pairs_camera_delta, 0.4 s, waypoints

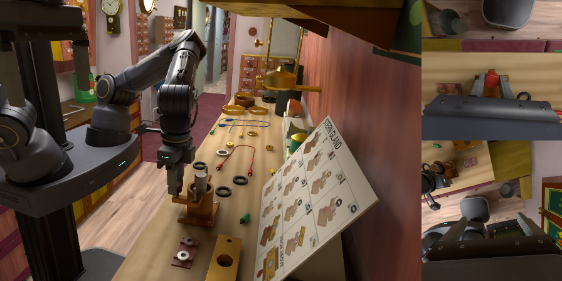R -243 -78 433, -5 92 38, -36 34 -87, 110. L -89 116 711, -5 92 38, 30 -35 89, 30. Base. Camera 453, 4 -92 -38

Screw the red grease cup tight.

R: position x=+0 y=+0 z=+0 | L: position x=+0 y=+0 z=+0 rotation rx=-0.9 ry=+19.6 rz=+8.1 grip=+15 | base forward=+0 left=+0 turn_left=+0.0
